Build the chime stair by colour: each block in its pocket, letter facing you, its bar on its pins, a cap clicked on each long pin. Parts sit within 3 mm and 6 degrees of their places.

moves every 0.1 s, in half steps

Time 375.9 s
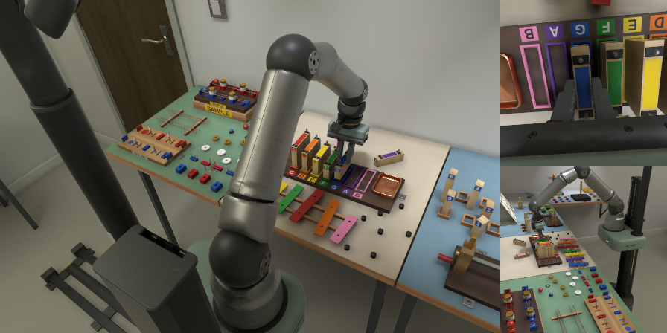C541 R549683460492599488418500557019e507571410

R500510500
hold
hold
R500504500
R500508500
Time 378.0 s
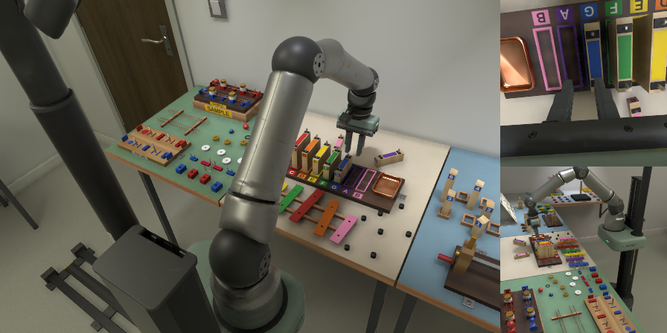C541 R559676464493599490421501561025e510573410

R618488539505554489500
R622506538508574488500
R618522539510580488500
R595538530509566490500
R554552520506538493500
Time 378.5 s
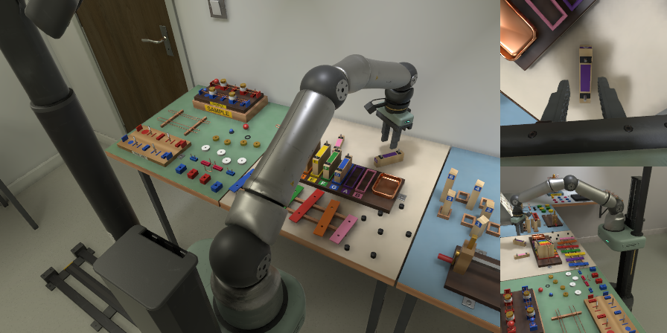C541 R588681473498600499471501596034e524592417

R524546509504516495500
R507524504
hold
R498500499500500500500
hold
R498510499500502500500
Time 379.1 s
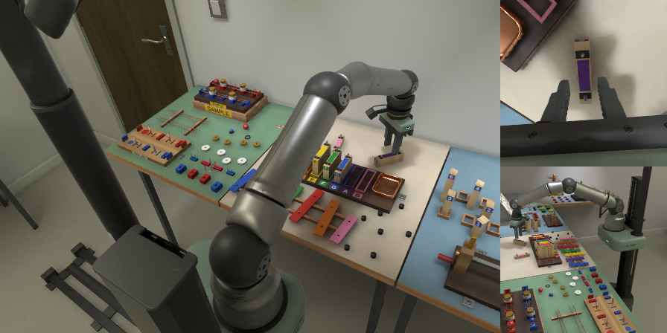C541 R590686474500600500475500597034e526596418

R498526501500504500500
R499538502
R500538500
R500528500500500500493
R500516500
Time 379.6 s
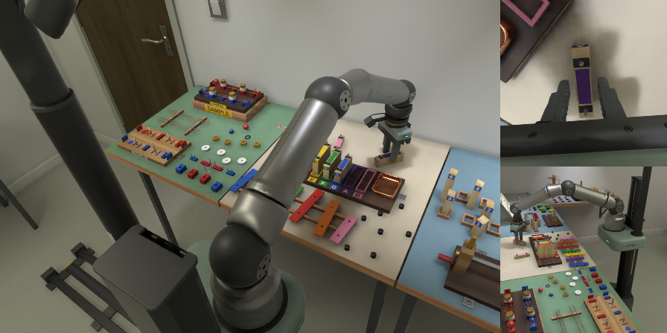C541 R589694474500600500476500597028e526600419

R500506500500500500483
hold
hold
hold
R500488500
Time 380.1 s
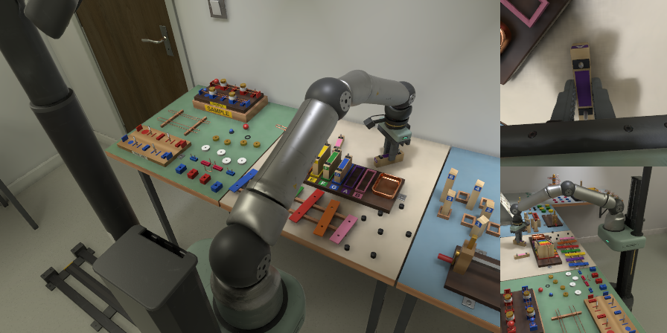C541 R589694474500600500477500597019e527601420

R496468499
R479454487500486500500
R448452470500464500500
R423462456500448500500
R411480448500438500500
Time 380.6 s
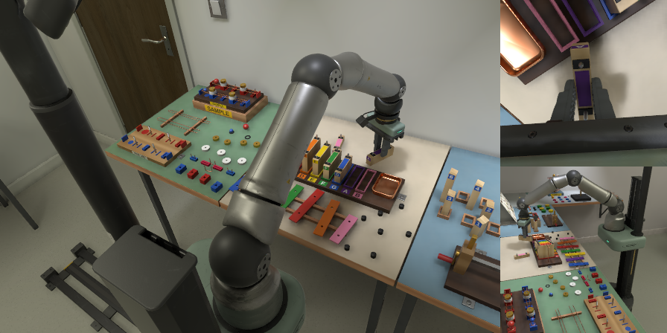C541 R577684467500600500449500586019e519584414

R408494445499436502500
R406500445499438502500
R421506456500452500500
R448516470498474499500
R474520484
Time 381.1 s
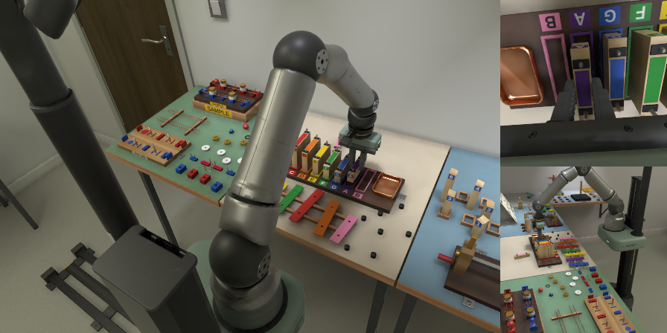C541 R557686455500600500418500557019e511568405

R489510495
hold
hold
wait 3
R502500499
hold
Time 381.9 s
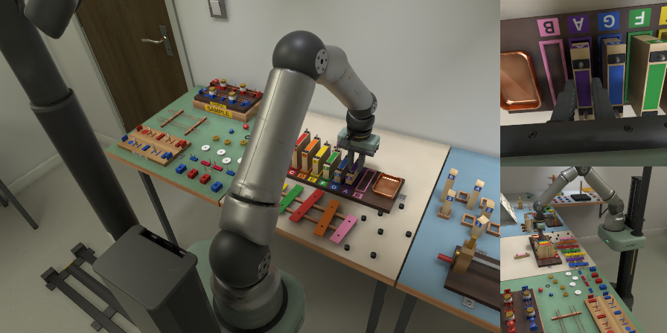C541 R557687455500600500418500558019e510568405

hold
hold
R500506500500498500500
R500512500
R500512500
R500510500e500506506
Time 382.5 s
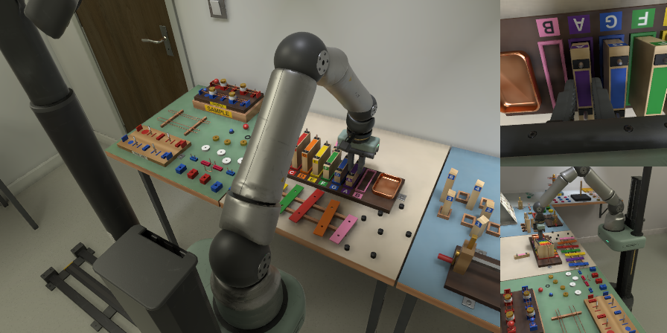C541 R557689455500600500418500557019e511569406

R500510500e498506506
R500508500e501506504
R500504500e501502502
Re501500502
hold
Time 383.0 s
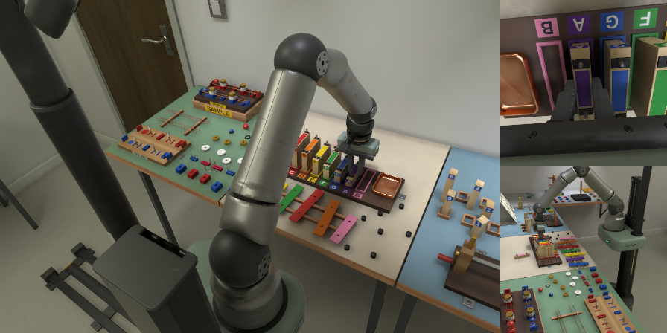C541 R557690455500600500418500557019e511570407

hold
R500502500500500500510
R500502500500500500506
hold
hold
R500496500
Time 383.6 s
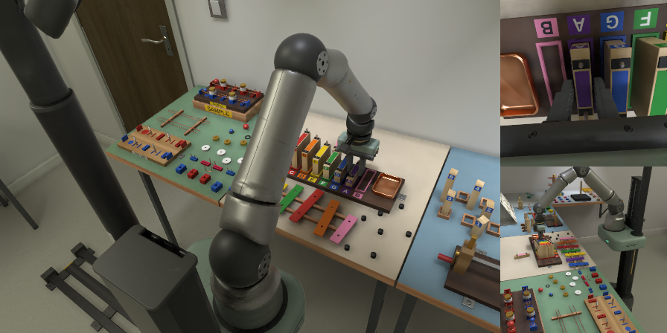C541 R557690455500600500418500557025e511570407

R500474500
R501448504
R500428529502498501500
R497424560500494500509
R494450590500492500500
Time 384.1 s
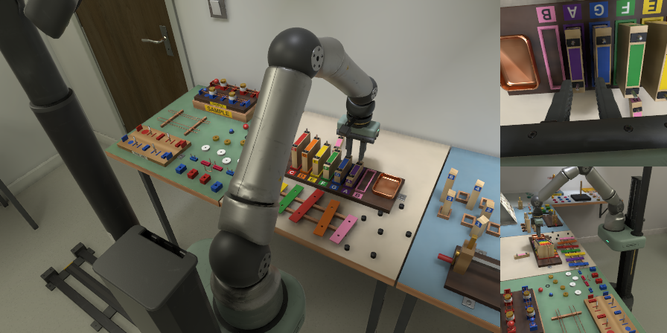C541 R556676461500600500417500555034e508566404

R492482612500490500500
R491502622500488500500
R491512621500488500500
R492536610500490500500
R495560594500490500500
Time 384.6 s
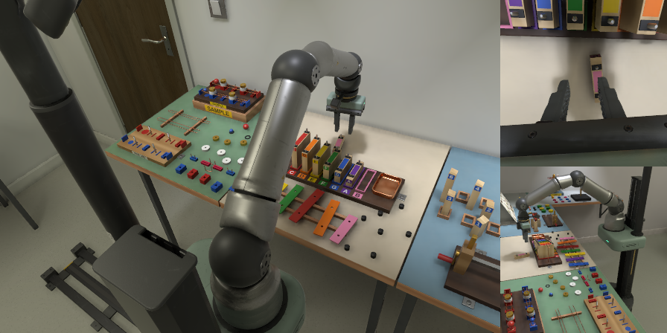C541 R554677493500600499412500547034e510586421

R495566559
R498558527
R500534506
hold
R501500498
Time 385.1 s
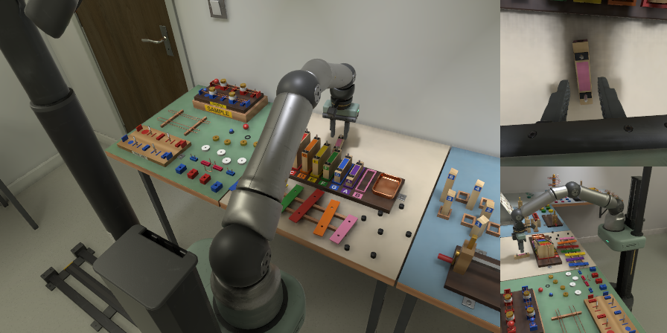C541 R553689501500600499410500544034e512598427

R502500501
hold
R500502500
R500516500502498501500
R500532500
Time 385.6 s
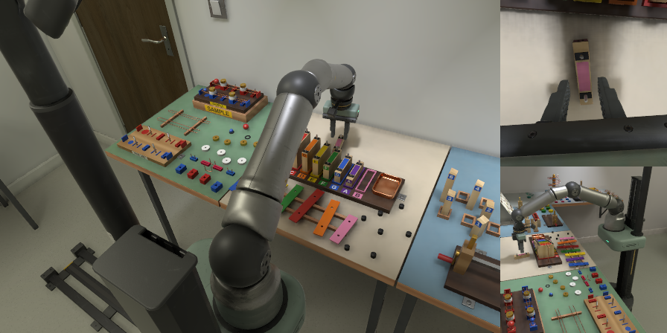C541 R554690501500600500410499544034e512599427

R501540498
R500536500498500499493
R500522500
R500510500500500500482
hold
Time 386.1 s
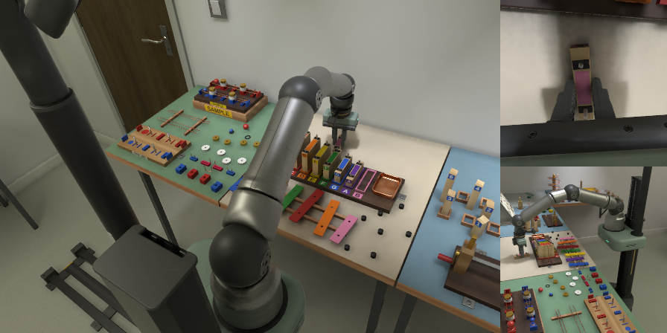C541 R554697501500600500410500544019e513603429

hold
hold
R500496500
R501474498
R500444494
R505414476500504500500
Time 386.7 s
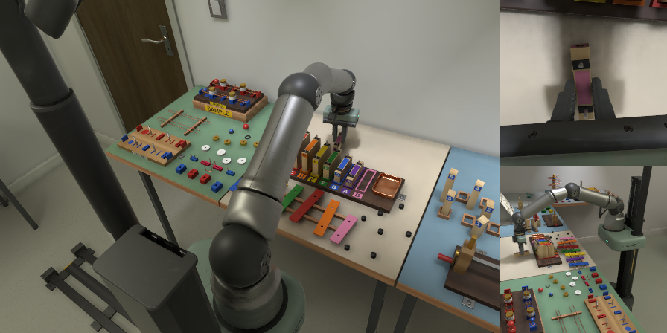C541 R554691500500600500410500544019e512599427

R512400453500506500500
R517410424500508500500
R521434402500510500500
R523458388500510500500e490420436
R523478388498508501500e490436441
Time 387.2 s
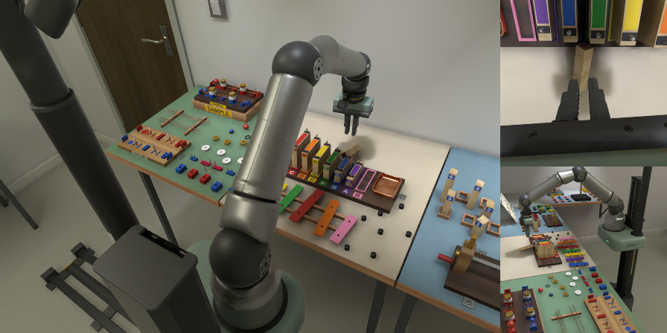C541 R558671478500600501414500551011e509574412

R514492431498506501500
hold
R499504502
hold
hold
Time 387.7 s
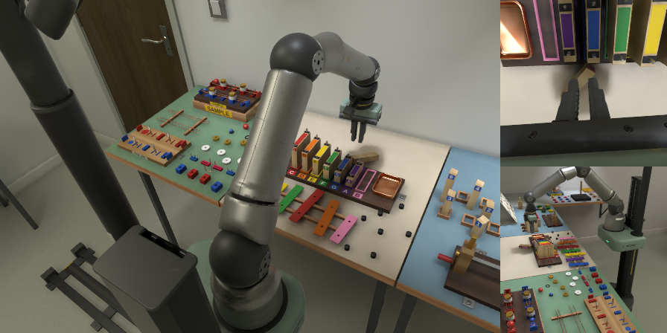C541 R560670469500600500415500553011e509570407

hold
R517502513492484500540
R534508527482464503540
R540526533471442508540
R536540527461424511540
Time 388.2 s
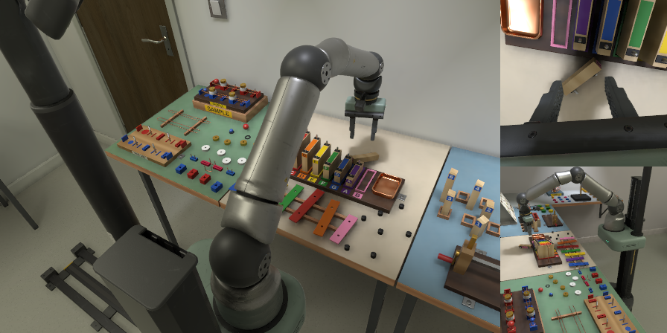C541 R566672474498599487404502529051e515582415

R525552522461424518540
R516556515462430522527
R511556505469446520500
R503556503479466515500
R500538500489482507500
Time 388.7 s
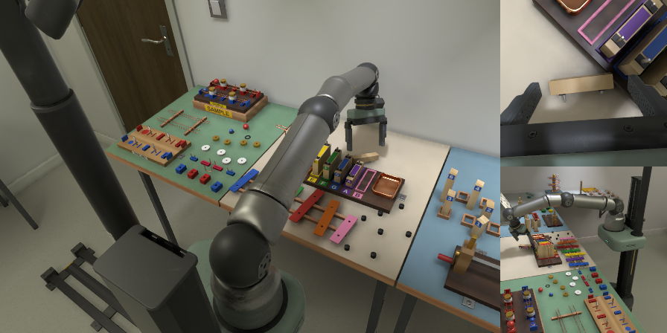C541 R571687477498590456404486475107e523619428

R498518499497494503500
hold
hold
R501514502498500499500
R501526502
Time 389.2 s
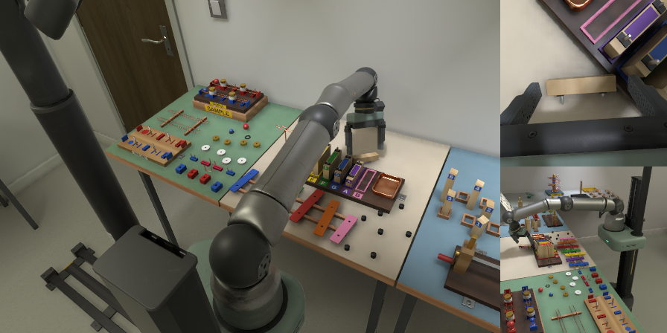C541 R570690478498589455405484472107e523624429

R500534500496500499500
R500528500496500499494
R499520502
R500510500500500500482
hold
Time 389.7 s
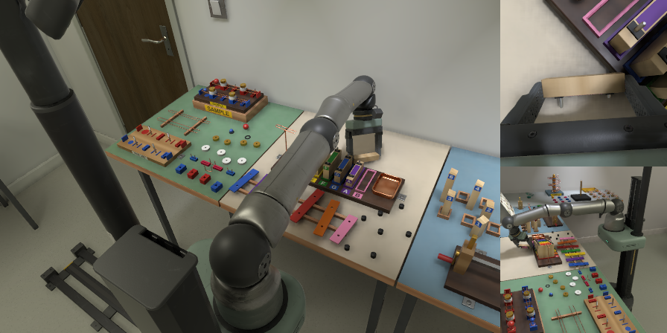C541 R570696478499588453405484473095e524633429

hold
hold
R500498500502500501500
R502482501510496503490
R505468504521492506500
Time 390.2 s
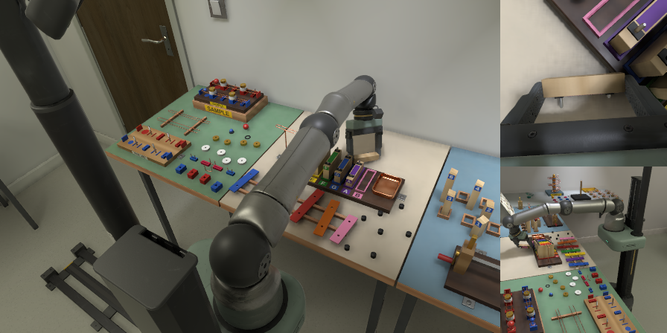C541 R571695478498589455406484471095e524626429

R508468509540486512500
R511478514556480517500
R514484517563478521500
R515492519566478524500
R517500520566478530500
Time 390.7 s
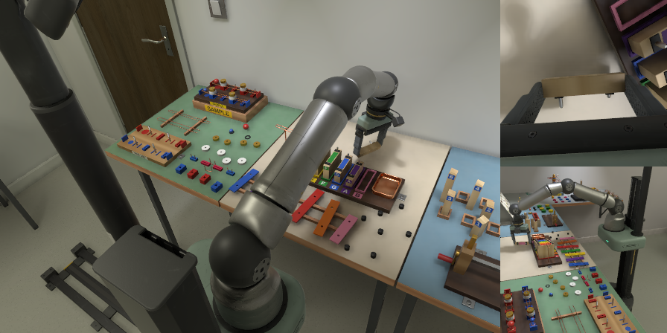C541 R574690482486599502415489448095e533597413

R517502520566478532500
R518512518564480536500
R516518515561484539500
R514524510549488533500
R509530505532492524500
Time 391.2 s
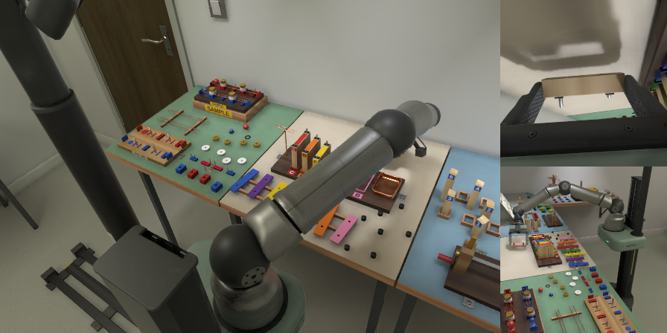C541 R578693486454575547428499431095e554611393

R503528503517496513500
R502518501
R498508499
R498504499500500500500
R500502500
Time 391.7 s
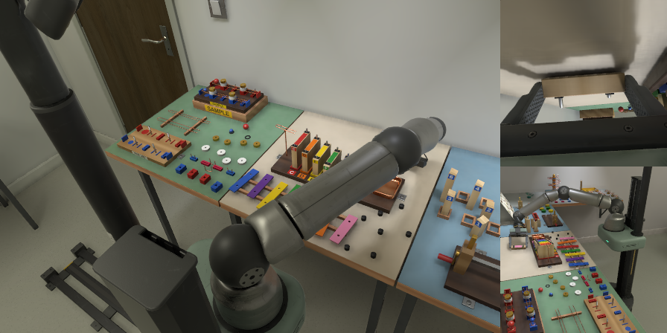C541 R578697486449568552429500430095e557618392

hold
R500500500500500500513
hold
R500502500
hold
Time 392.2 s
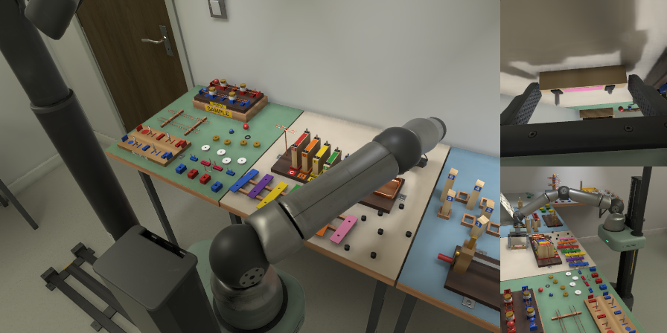C541 R578697486449568552429500430108e557618392

R500500500
R500484500499506498500
R500466500493514494500
R500466500481540488500
R499480502468570482500
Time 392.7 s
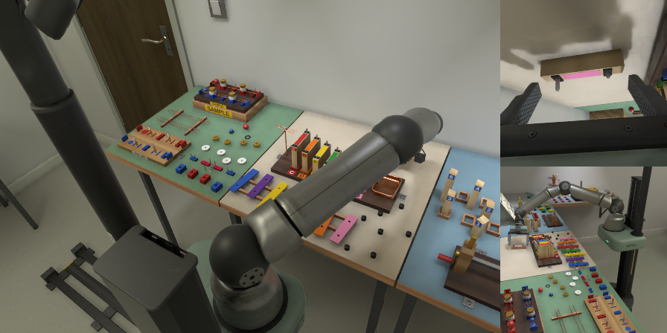C541 R578692486460574554419499441108e554606390

R498486499460584482500
R501488496454588486500e377398584
R503486497454588495500e366440606
R504482501454588501500e376486607
R506484500453588509500
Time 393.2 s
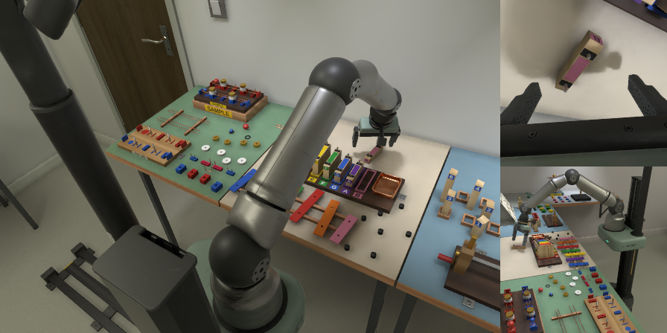C541 R578688486505595530402498520108e525585411

R504490499456586516460
R503500497464570516460
R501512498475550513460
R501512498487528509466
hold
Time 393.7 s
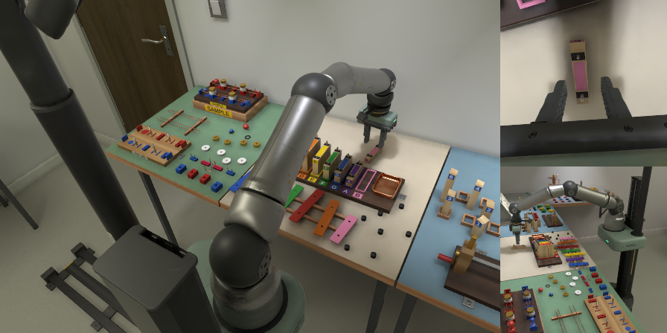C541 R579688485501600500429500570034e520600424

R501502498500502500500
R500500500
R500500500
R502514499500498500500
R505530497
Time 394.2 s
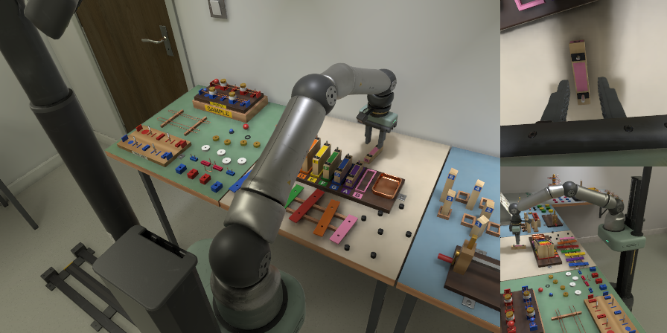C541 R579690485501600500429501571034e520600424

R505538497499498502500
R503536497502498501493
R502526499
R500510500500500500500
hold
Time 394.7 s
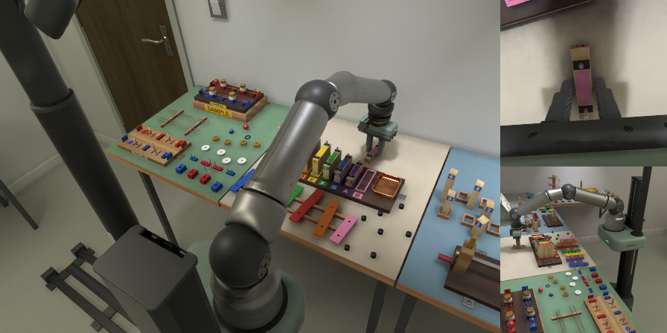C541 R580697484500600500428500570027e522604424

R500502500
R500500500500500500484
R500500500
R500498500
R500482500
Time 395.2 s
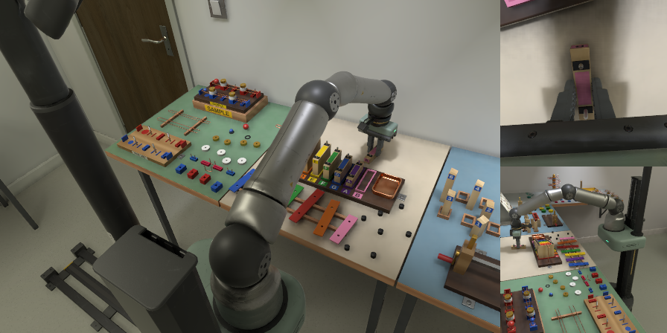C541 R580697484500600500428500570019e522604424

R499458498
R492432485500496500500
R485414466500492500500
R473422442500492500500
R464444418498490499500
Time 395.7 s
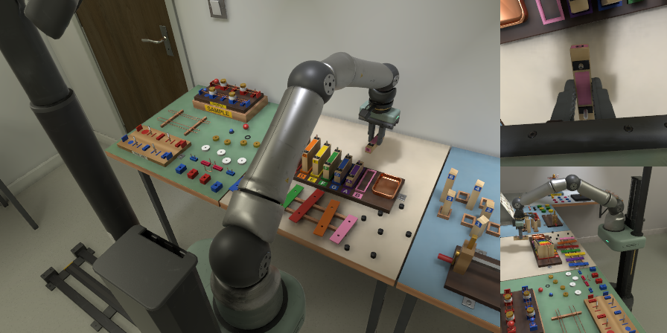C541 R577680477500600501425500567019e516587418

R457472406498488501500
R454494401499488502500
R458524408499490502500
R463550422498490499500
R477562449498494499500e498498499
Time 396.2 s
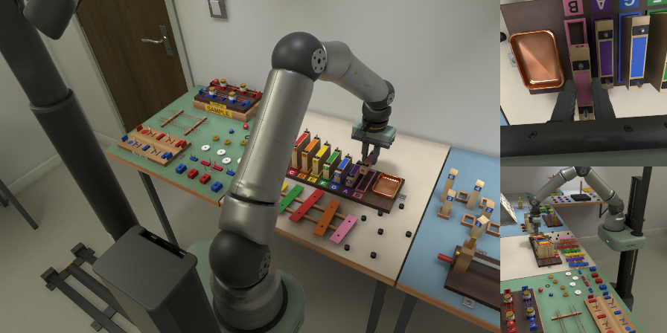C541 R566682452500600500419500558019e510569406

R492556477
R499536496
hold
hold
hold
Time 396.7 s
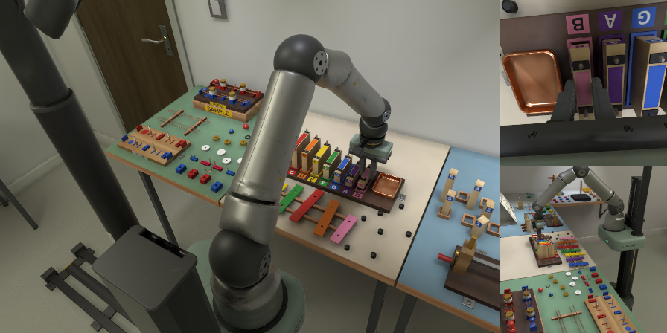C541 R564690450500600500418500558019e511571408

R501504498
R501510498500498500500
R500512500
R500510500
R500510500
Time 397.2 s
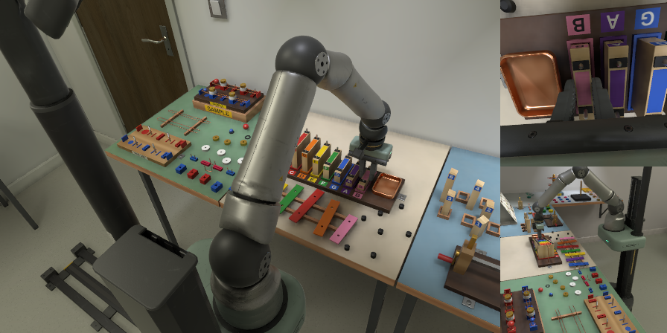C541 R564692449500600500418500557019e512572408

R500508500
R500504500
hold
hold
R500500500500500500510
R500500500500500500506
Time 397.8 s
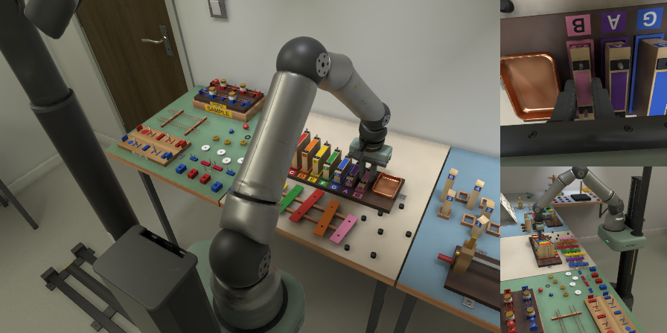C541 R564693449500600500418500557027e512573409

hold
hold
R500496500
R500476500
R497454495
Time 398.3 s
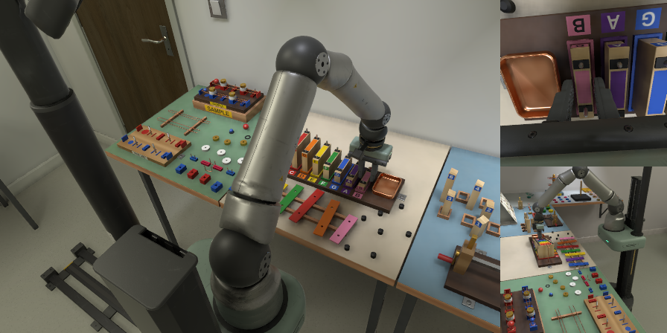C541 R564691449500600500418500557025e511571408

R479446467500502500500
R460452432500506500517
R448472409500508500500
R442492401500508500500
R438500398499508502500
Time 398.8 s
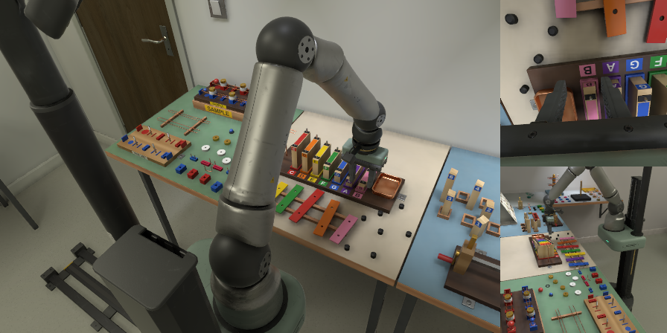C541 R554681431500600501421500561042e502557394

R438502398499508502500
R442512401498508499500
R446526409498508499500
R464540439
R484546470
